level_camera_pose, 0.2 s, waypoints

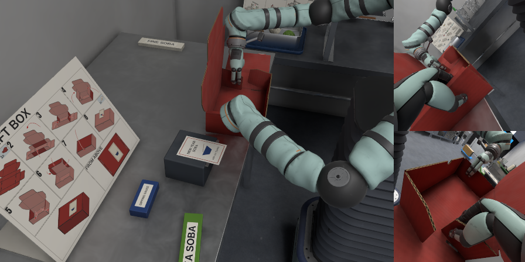R 132 720 1056, 6 100 -2, -24 0 -97, 0, tips 13 30 103, 17 40 104, 3 39 103. L 131 712 811, 2 98 20, -22 20 -96, 4, tips 15 -40 101, 18 -56 104, 4 -57 103. Base. Camera 1556, -1 67 75, 100 1 0
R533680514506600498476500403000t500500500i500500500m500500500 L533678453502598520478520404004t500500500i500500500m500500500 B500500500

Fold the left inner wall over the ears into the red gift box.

R533682514506600498476500403000t505535479i498478486m502491494 L533679453499600505478505403000t503474483i499515495m500510496
